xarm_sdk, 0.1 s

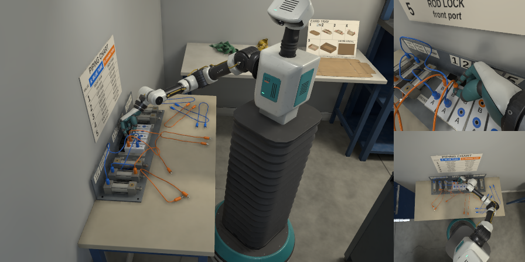R 505 -462 935, 32 54 -78, 84 -55 -4, 1, tips 16 35 124, 16 57 126, 7 45 63, -10 43 56, -22 42 50. Base. Camera 1034 603 1864, -53 -58 -61, -75 66 2
arm.set_servo_cartesian([505.0, -462.4, 935.0, -177.3, -38.6, 55.2])
arm.set_gripper_position(10)
arm.move_thumb(15.9, 35.1, 124.2)
arm.move_index(15.9, 57.0, 125.5)
arm.move_middle(6.9, 45.4, 62.9)
arm.move_ring(-10.3, 43.3, 55.5)
arm.move_little(-22.1, 42.2, 50.5)
base.move(0.0, 0.0, 0.0)

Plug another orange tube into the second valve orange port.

arm.set_servo_cartesian([505.6, -462.4, 937.5, -177.2, -38.5, 55.1])
arm.set_gripper_position(0)
arm.move_thumb(17.8, 58.8, 114.4)
arm.move_index(20.7, 33.1, 114.6)
arm.move_middle(6.8, 45.0, 63.3)
arm.move_ring(-10.6, 42.8, 55.3)
arm.move_little(-21.7, 42.2, 50.4)
